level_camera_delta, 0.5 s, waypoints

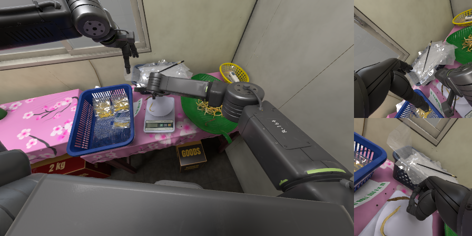R -123 492 451, -17 99 -1, -6 0 100, 0, tips 15 31 90, 16 43 91, 6 37 58, -8 35 51, -18 33 47. L -167 276 422, 0 100 0, -9 0 -100, 81, tips 13 10 103, 18 -89 104, 3 -90 105, -11 -90 102, -24 -88 86. Camera 572, 0 84 54, 100 0 0

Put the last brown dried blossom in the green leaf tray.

R603465461499487501500t501502499i500498499m500500500r500500500l500500500 L500500500500500500500
